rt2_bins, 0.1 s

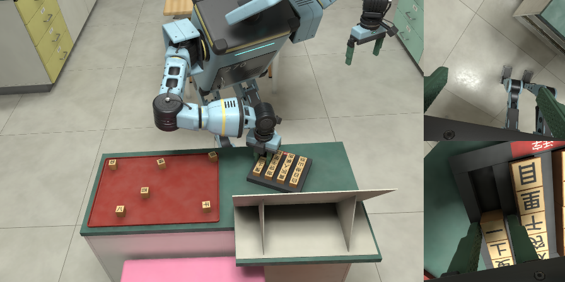R 500 -137 43, -1 -1 -100, 76 65 -1, 33. L 413 312 282, 0 0 -100, 0 -100 0, 110. Base. Camera 1286 -592 1056, -67 23 -71, 40 91 -8

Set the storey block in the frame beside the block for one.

0 128 128 134 128 128 128 162 128 128 128 128 128 128 0 128 128 128
